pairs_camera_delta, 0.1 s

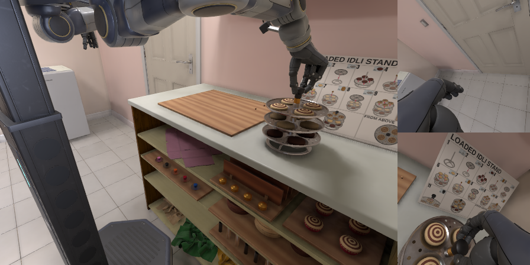R 305 -132 620, 1 90 44, 92 -19 35, 20, tips 14 29 124, 25 64 125, 7 65 124, -10 42 56, -22 41 52. L -579 -461 1098, 1 90 44, -1 44 -90, 96, tips 15 12 123, 21 -106 124, 4 -106 125, -13 -107 122, -28 -104 102. Base. Camera 1230, -1 -90 -44

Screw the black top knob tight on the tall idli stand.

R: position x=+0 y=+5 z=+3 rotation rx=+0.0 ry=+2.7 rz=+1.4 grip=-14 thumb thumb_x=+6 thumb_y=+31 thumb_z=-13 index index_x=-4 index_y=-16 index_z=-5 middle middle_x=-1 middle_y=-15 middle_z=-6 ring ring_x=+0 ring_y=+0 ring_z=-1 little little_x=+1 little_y=-1 little_z=+1 | L: position x=+1 y=+0 z=+0 | base forward=+0 left=+0 turn_left=+0.0
